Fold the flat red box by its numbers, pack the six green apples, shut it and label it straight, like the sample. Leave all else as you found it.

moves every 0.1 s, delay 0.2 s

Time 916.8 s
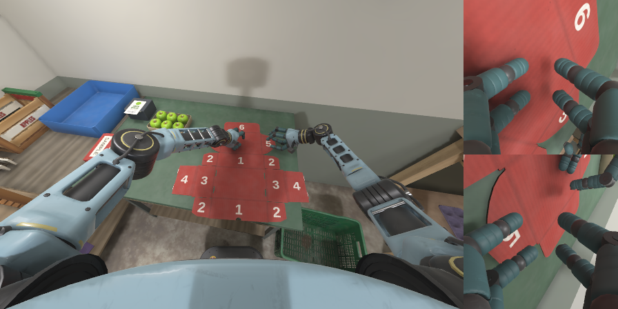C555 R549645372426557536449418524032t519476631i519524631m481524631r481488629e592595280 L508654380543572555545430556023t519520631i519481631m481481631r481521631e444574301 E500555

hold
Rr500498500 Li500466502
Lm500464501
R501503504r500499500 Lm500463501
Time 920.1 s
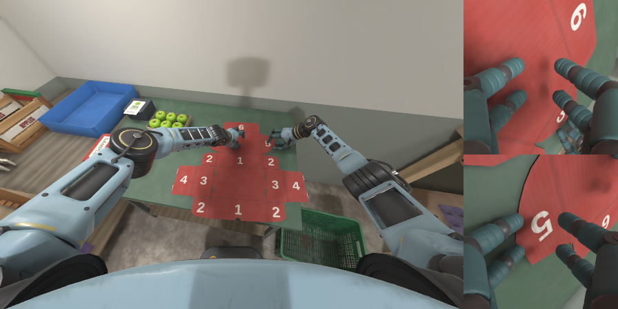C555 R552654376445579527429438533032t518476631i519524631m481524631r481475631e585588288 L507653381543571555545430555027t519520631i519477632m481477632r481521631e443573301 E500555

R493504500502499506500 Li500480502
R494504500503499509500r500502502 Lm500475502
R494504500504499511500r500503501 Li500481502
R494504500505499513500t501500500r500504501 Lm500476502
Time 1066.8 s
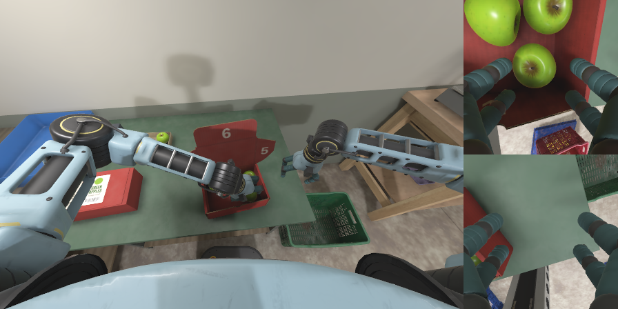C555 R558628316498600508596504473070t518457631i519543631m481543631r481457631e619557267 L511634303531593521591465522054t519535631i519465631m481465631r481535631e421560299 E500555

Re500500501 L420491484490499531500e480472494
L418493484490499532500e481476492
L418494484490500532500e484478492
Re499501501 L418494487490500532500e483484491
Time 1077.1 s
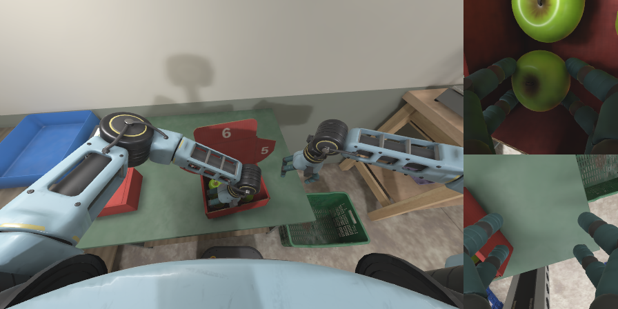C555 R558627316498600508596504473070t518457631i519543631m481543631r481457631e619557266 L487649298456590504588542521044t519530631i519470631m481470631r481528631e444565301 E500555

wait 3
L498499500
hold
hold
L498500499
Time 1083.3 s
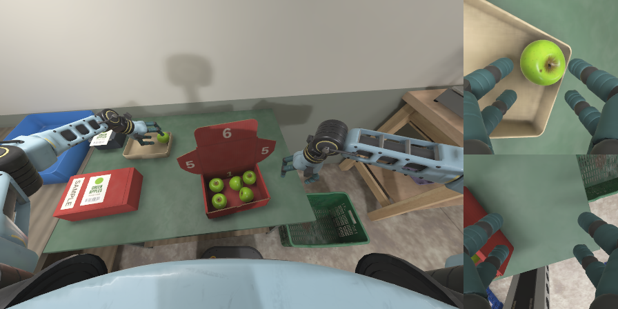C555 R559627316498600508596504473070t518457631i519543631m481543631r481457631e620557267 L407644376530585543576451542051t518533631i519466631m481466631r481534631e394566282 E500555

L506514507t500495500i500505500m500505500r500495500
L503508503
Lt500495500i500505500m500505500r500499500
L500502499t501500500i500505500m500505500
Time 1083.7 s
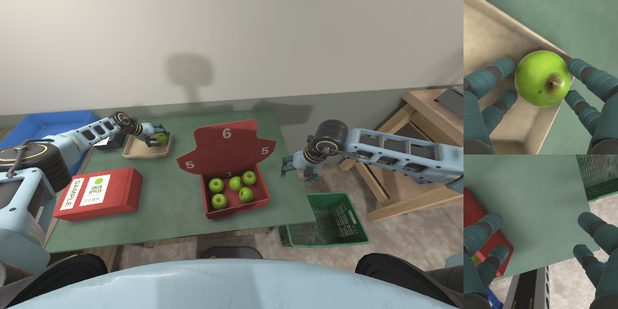C555 R559627316498600508596504473070t518457631i519543631m481543631r481457631e620557266 L409650379529585543574451547045t518530631i519469631m481469631r481534631e400570286 E500555

Lt500498499i500503499m500503499r500496499
Lt500495499i500507498m500507498r500490498
Lt500490498i500511497m500511497r500484497
Li500511497m500511497r500483497
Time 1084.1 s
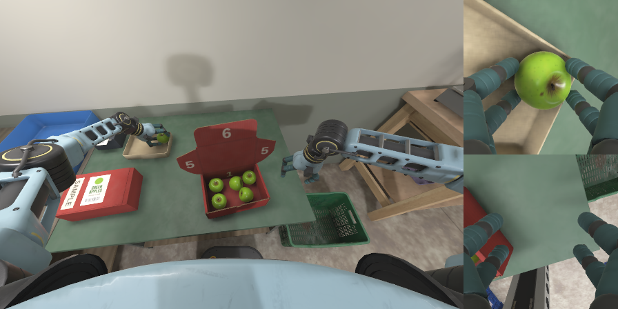C555 R558628316498600508596504473070t518457631i519543631m481543631r481457631e620557267 L409650379529585543574451547040t519529631i519473631m481473630r481533631e401571286 E500555

hold
Li500511498
Lr500485498
Lm500510498r500486498
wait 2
L495485492
L491468485
L494447482499501501500i500512497r500485497e466461479
L502437478498501502500e469456479
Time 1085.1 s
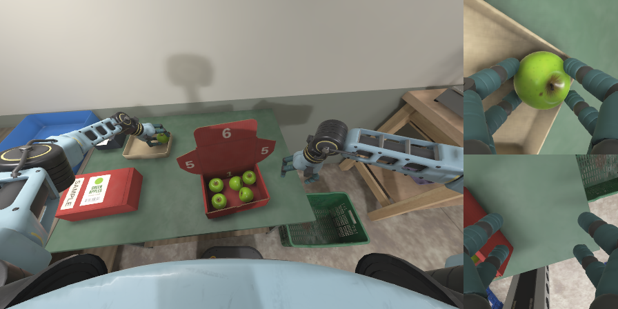C555 R558628316498600508596504473070t518457631i519543631m481543631r481457631e620557266 L408648378529585543574451547039t519527630i519473631m481473631r481532631e396567283 E500555

L515444462494501507500
L526461444490501511500
L533478429488502514500
L535488423487502515500
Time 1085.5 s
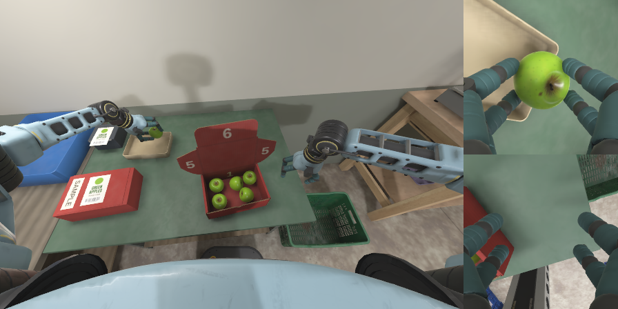C555 R559627316498600508596504473070t518457631i519543631m481543631r481457631e620557266 L410630369525588540576457548038t519527630i519473631m481473631r481532631e386552274 E500555

L536492421486502515500
L536494420486502516500e495488489
L536495420486502516500
L537495420486502516500
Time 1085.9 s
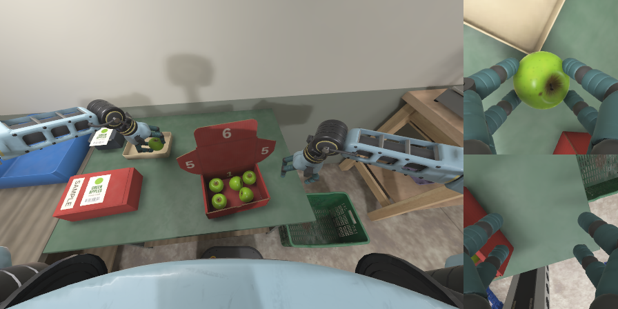C555 R559628316498600508596504473070t518457631i519543631m481543631r481457631e620557267 L422626344510596526583478551038t519527630i519473631m481473631r481532631e381547266 E500555

L537495420486502516500
L539495421486502516500
L545496426487503514500e525488536
L553496434489505512500e539487549
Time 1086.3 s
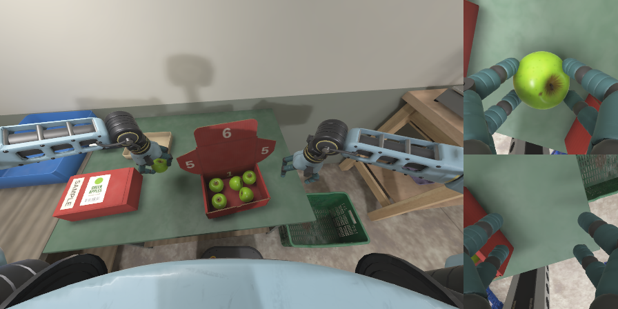C555 R559627316498600508596504473070t518457631i519543631m481543631r481457631e620557267 L434625317492599511586502551038t519527630i519473631m481473631r481532631e382544268 E500555

L562498450492507507500e550489555
L570499467496509503500
L576501485500511497500
L579502498503512493500
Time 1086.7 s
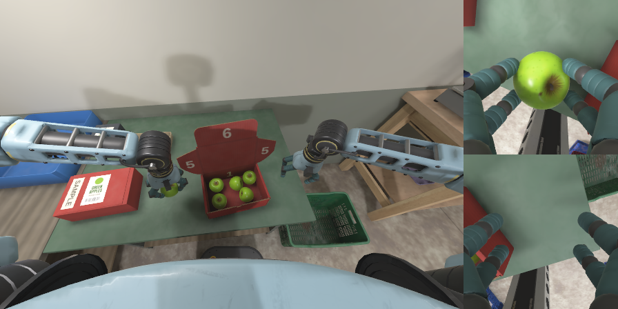C555 R559627316498600508596504473070t518457631i519543631m481543631r481457631e620557267 L452624297479598501587518545038t519527630i519473631m481473631r481532631e397540286 E500555

L579502507504512490500
L578503511505512490500
L574511512505511490500i501512497m501511498r501485498e554512520
L565522513505510491500i501512497m501511498r501485498e551516515
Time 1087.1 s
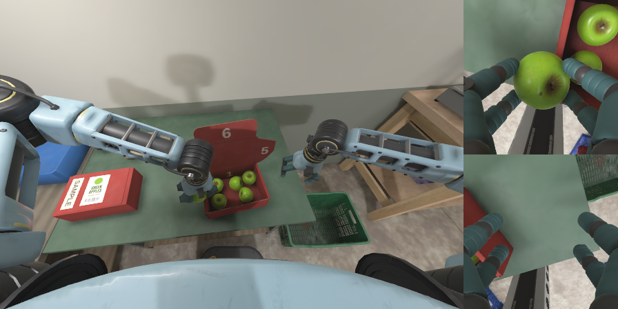C555 R558627316498600508596504473070t518457631i519543631m481543631r481457631e620557267 L478625297485599507593511534038t519527630i519473631m481473631r481532631e417543298 E500555

Re499501501 L546538511504507492500i501512497m501511498r501486498
L526548508503504495500i501513497m501511497r501486497
L509548505502502497500
L502539503
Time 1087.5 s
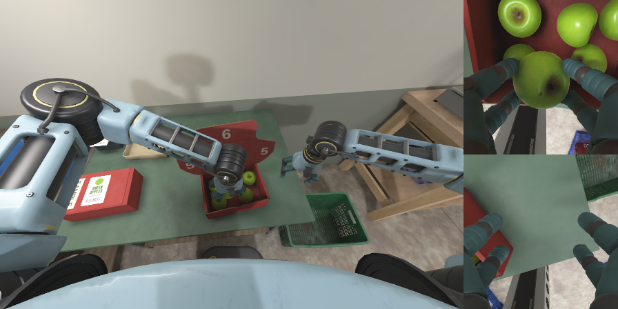C555 R558628316498600508596504473070t518457631i519543631m481543631r481457631e619558267 L498634302495599512597502524038t519527630i519473631m481473631r481532631e431551302 E500555

L499530502t499494499i501512497m501511498r501485497
L499522501i501512497m501511498r501485497
L499514500i501512497m501511498r501486497
Li501512497m501511497r501486497
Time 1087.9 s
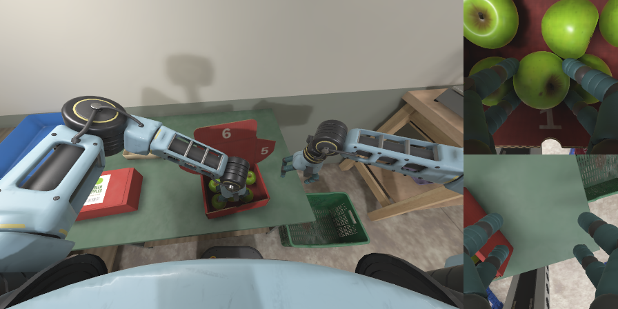C555 R558628316498600508596504473070t518457631i519543631m481543631r481457631e620557266 L500647303496599513597501523038t519527630i519473631m481473631r481532631e434558302 E500555

Li501512497m501511497r501486497
Li501512497m501511497r501486497
Li501512497m501511497r501486497
Li501512497m501511498r501486497
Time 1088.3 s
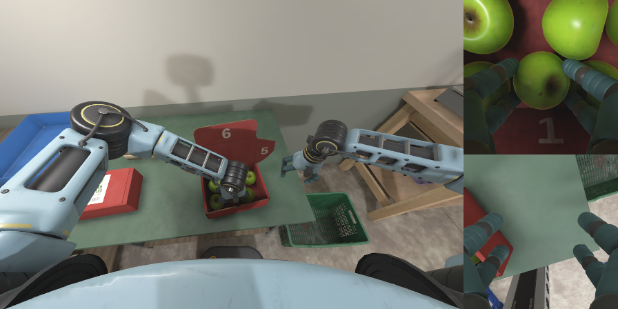C555 R558628316498600508596504473070t518457631i519543631m481543631r481457631e619557267 L500650304497599513597500523038t518527630i519473631m481473631r481532631e434559302 E500555

Li501512497m501511498r501486497
Li501512497m501511498r501486497
Lt500497500i501506499m501506499r501493499
Lt500501500i500501500m500500499r500501500
Lt500502500i500498500m500498500r500502500
Lt500503500i500496500m500496500r500503500
hold
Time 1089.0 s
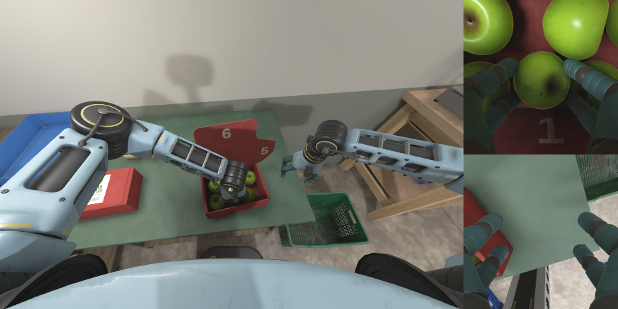C555 R558628316498600508596504473070t518457631i519543631m481543631r481457631e619557267 L500650304497599513597500523041t519529631i519472631m481472630r481534631e434559302 E500555

Lt500502500r500502500
Lr500502500
Lm500498500
Lt500504500i500496500m500493500r500505500
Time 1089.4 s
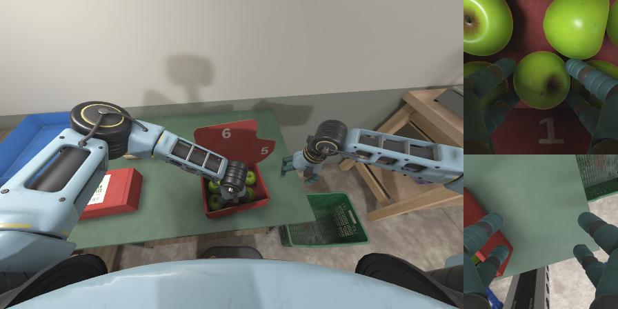C555 R558628316498600508596504473070t518457631i519543631m481543631r481457631e619557267 L500650304497599513597500523046t519531631i519469631m481470631r481535631e434559302 E500555

Lm500492500r500506500
Lm500492500
Lm500493501r500504500
Lr500503500
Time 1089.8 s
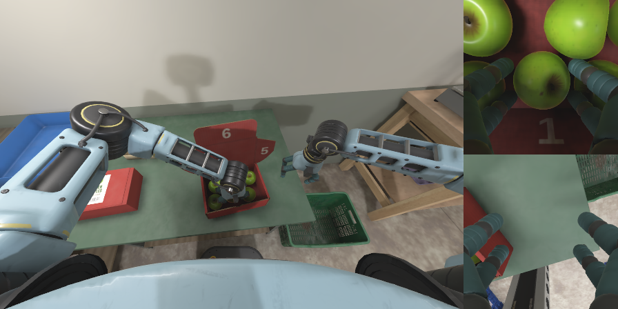C555 R558628316498600508596504473070t518457631i519543631m481543631r481457631e619557267 L500650304497599513597500523052t519534631i519466631m481467630r481539631e434559302 E500555

Lm500493501
L498490498
L499474497r500501500
L493458494499498500500t500501500i500498500m500493500r500499500e488473501
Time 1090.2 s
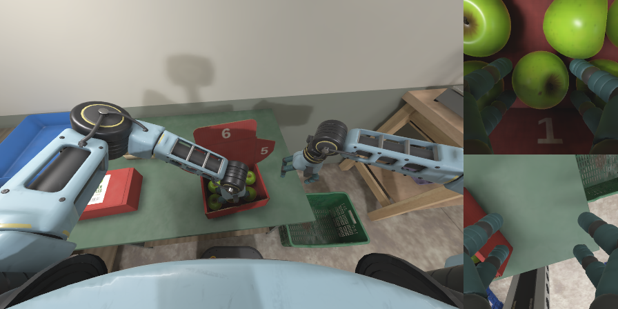C555 R558628316498600508596504473070t518457631i519543631m481543631r481457631e619557267 L500649304497599513597500523053t519535631i519465631m481465631r481541631e434558302 E500555

L483449491496495501500m500498500r500496500
L467455488491491502500t500503500i500497500m500501499r500497500
L453469486487487503500
L442483486484484504500t500504500i500497500m500501500r500501500
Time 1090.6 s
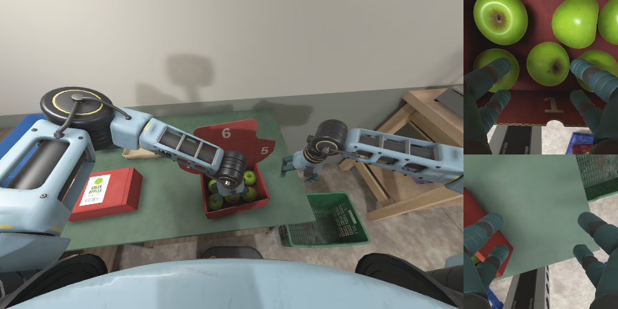C555 R558627316498600508596504473070t518457631i519543631m481543631r481457631e619557266 L495634301496599509596502528056t519536631i519464631m481460631r481539631e427549301 E500555

L437491486483482504500
L435494485483482505500t500503500i500496500m500498500r500503500
L435495485483482505500i500497500
L435495485482482505500t500503500i500496500m500497500r500503500
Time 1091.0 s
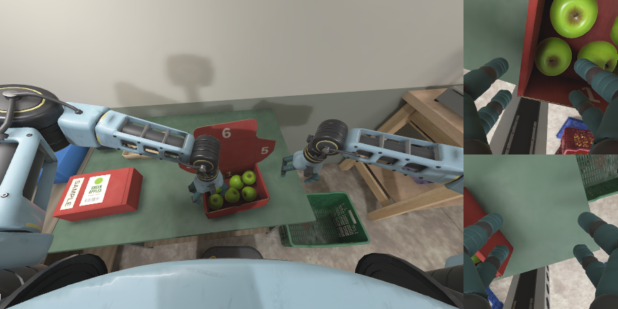C555 R558627316498600508596504473070t518457631i519543631m481543631r481457631e620557266 L475629296492599490588512545062t519540631i519461631m481461631r481539631e409547294 E500555

L436495485482482505500e454500464
L443496486485484504500t500503500m500497500r500502500e464499467
L456497489488487503500m500498500r500502500e473499473
L471498493492492502500i500499500e485502483
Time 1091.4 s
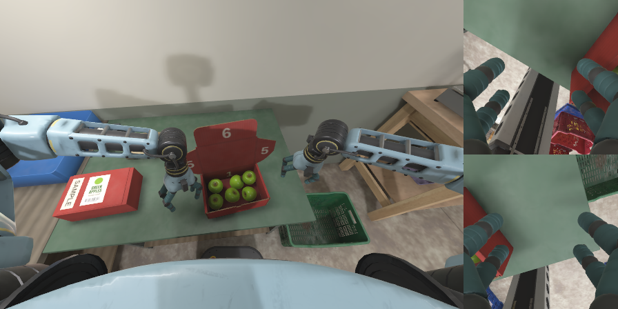C555 R559628316498600508596504473070t518457631i519543631m481543631r481457631e620557266 L454628291492595469577526559069t519542631i519458631m481458631r481542631e392547282 E500555

L485499496
hold
hold
hold
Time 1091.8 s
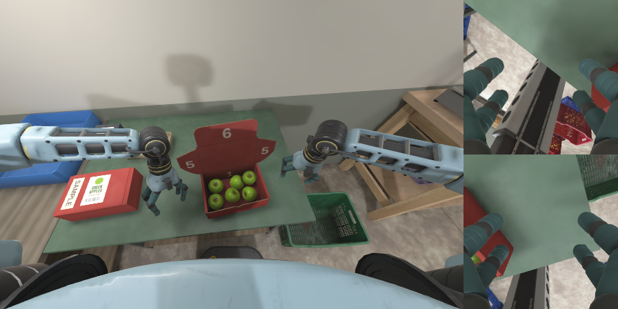C555 R559628316498600508596504473070t518457631i519543631m481543631r481457631e620557267 L447627290493592462572531562070t519544631i519457631m481457631r481543631e388547277 E500555

hold
hold
hold
L499500499
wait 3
L500500499 B499499501
B495492510
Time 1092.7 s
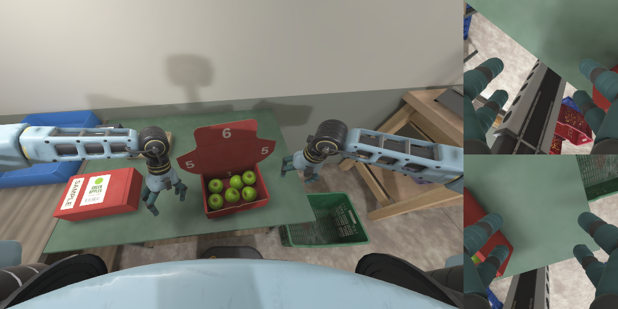C555 R559627316498600508596504473070t518457631i519543631m481543631r481457631e620557267 L447627289493592462572531562070t519544631i519457631m481457631r481543631e388548277 E500555

B487480525
B478468541
B473460551
B472458553
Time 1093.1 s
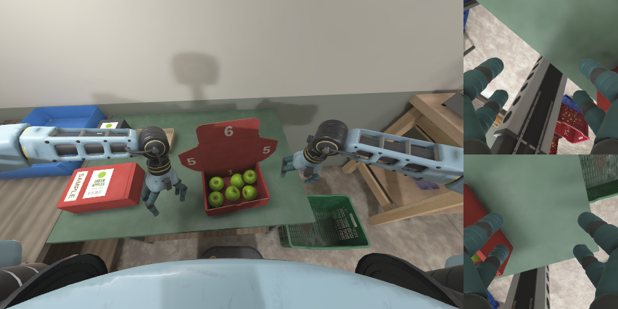C556 R559627315498600508596504473070t518457631i519543631m481543631r481457631e622557264 L447628288493592462572531562070t519544631i519457631m481457631r481543631e390547275 E500555

B474462547
B480472536
B490486520
hold
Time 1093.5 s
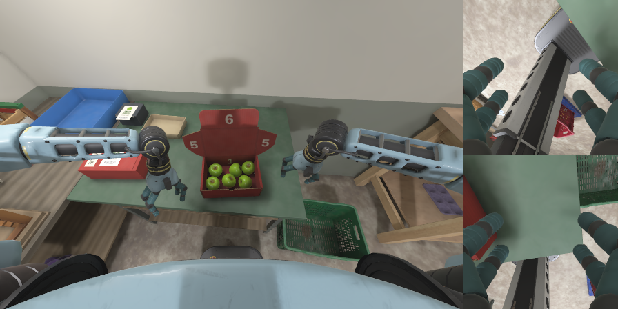C555 R558628317498600509596505473070t518457631i519543631m481543631r481457631e618558269 L446627290492592462572531562070t519544631i519457631m481457631r481543631e386548279 E500555

hold
hold
hold
hold
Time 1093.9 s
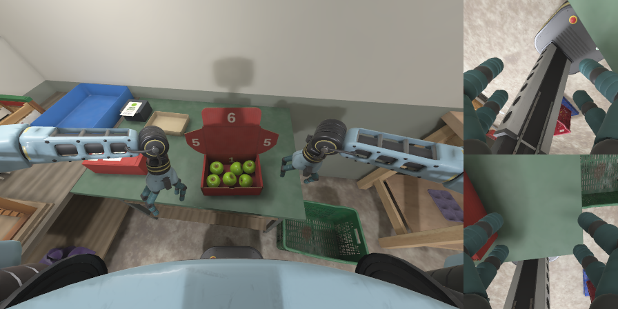C555 R559628316498600508596504473070t518457631i519543631m481543631r481457631e621557266 L447628289493592462572531562070t519544631i519457631m481457631r481543631e389547277 E500555

hold
hold
hold
hold
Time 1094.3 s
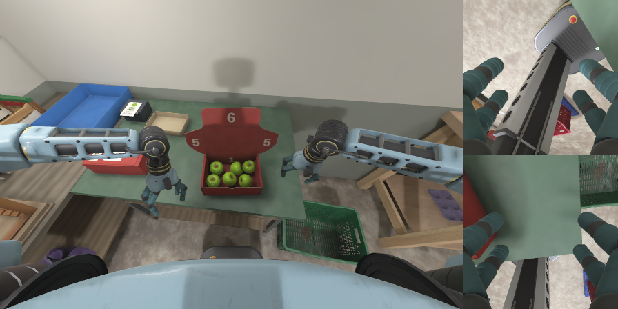C555 R558628316498600508596504473070t518457631i519543631m481543631r481457631e619557267 L446627290492592462572531562070t519544631i519457631m481457631r481543631e387548278 E500555

hold
hold
R502492507498510501500i500499500m500498500r500501500 L496494514502495501500t500498500i500502500m500502500r500498500
R504484516497519502500t500504500i500493500m500493500r500507500 L491489530504490501500t500494500i500508500m500507500r500493500
